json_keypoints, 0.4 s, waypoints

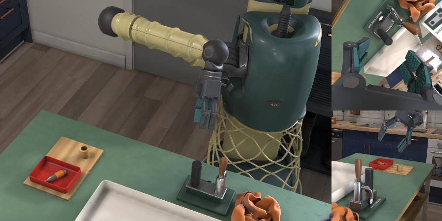R 615 -312 1121, 50 -8 -86, 86 18 48, 78. Camera 1939 -402 2323, -75 -2 -66, -6 100 4
{"arm": {"points": [554.8, -303.1, 1224.0, 573.3, -321.4, 1097.1, 657.0, -303.4, 1144.3]}}

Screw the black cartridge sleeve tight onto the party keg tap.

{"arm": {"points": [549.3, -302.0, 1225.1, 568.9, -323.3, 1098.2, 653.8, -300.3, 1147.6]}}
